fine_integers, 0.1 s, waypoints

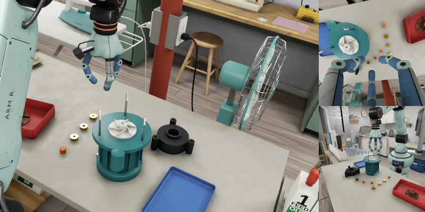R 477 -104 254, 0 -1 -100, 90 43 0, 38, tips 0 -27 146, 23 14 146, -23 13 146. Base. Camera -286 -227 733, 82 -4 -58, 4 -99 13
47661,-10376,25394,16705,26516,-104,3827,0,-2740,14615,2336,1369,14632,-2347,1322,14640,0,0,0

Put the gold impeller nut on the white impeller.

52457,-5181,24394,14936,27567,104,3891,0,-2756,14619,2339,1298,14653,-2435,1460,14652,50,35,0
